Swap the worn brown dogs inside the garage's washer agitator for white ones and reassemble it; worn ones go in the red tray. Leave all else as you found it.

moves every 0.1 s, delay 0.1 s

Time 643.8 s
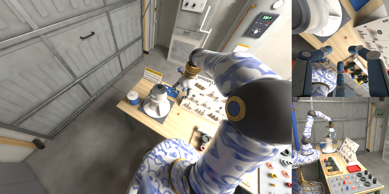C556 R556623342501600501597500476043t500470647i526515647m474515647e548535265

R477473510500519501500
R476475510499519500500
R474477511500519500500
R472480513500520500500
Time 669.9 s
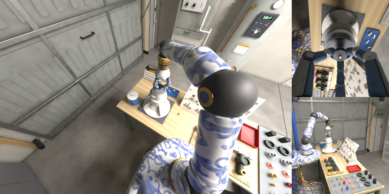C556 R524622355500600500564500577027t500478646i518511646m482511646e543542278

R501498499500444501500
R501498499500444500500
R501498499500444500500
R500498499500444500500
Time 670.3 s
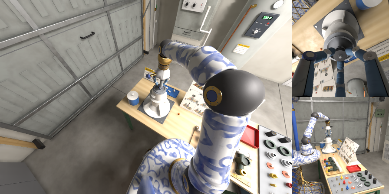C556 R524622355500600500489500599027t500479646i519511646m482511646e546542279

R500498500500444500500i488490493
R501498500500444500500
R501498499500444500500
R501498499500444500500
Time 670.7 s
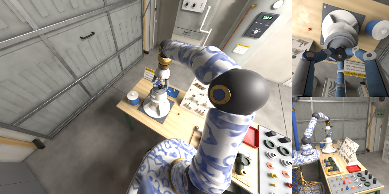C556 R524622355500600500427500569027t500478646i519511646m482511646e549542280

R501498500500444500500
R501498500500444500500
R501498500500444500500
R501498500501444500500
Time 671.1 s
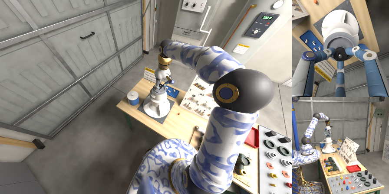C556 R524622355500600500401500485027t500479646i519511646m482511646e554544281

R501498500501444500500
R501497500501444500500
R501497500500445500500
R501498500500444500500
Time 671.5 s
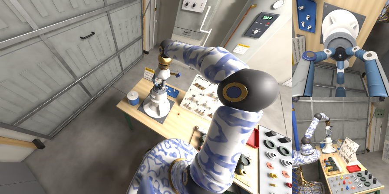C556 R524622355500600500441500419027t500479646i519511646m482511646e558545283

R501497500501447500500
R501497500501466500500
hold
hold
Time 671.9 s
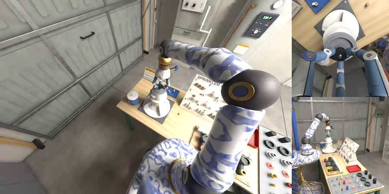C556 R524622355500600500488500401027t500478646i518511646m482511646e561546284

hold
R500500500500500500500
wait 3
R501498500500501500500t500507497i493494496m508494496
R501497501500502500500t500501500i499499500m501499500
R501497501500507500500t500499500i501500500m499500500
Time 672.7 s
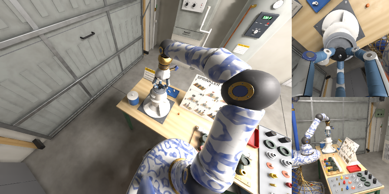C556 R524622355500600500488500401027t500478646i519511646m481511646e561546284

R500497500500515500500t500498500i501501500m499500500
R500498500500531500500i502501499m499500499
R499499500500545500500t500497500i502501500m499500499
R500500500500552500500t500495500i505503500m495502499
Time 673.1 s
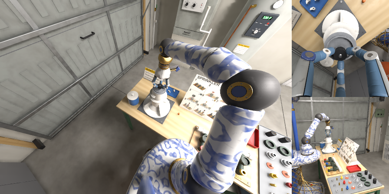C556 R524622355500600500457500410032t500476646i520512646m479513647e558545283

R500500499500554500500t500495500m495502500
R500500499500554500500t500496500
R500500500499554500500
R500500500499554500500i501500500
